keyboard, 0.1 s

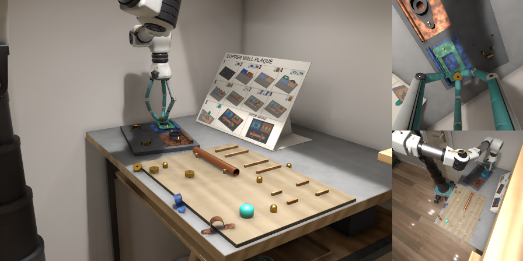R -129 360 1346, 0 100 0, -78 0 62, 19, tips 0 -15 199, 15 7 199, -13 8 199. Base. Camera 406, 0 29 96, 100 1 0

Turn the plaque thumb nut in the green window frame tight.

> f1 e13 x15
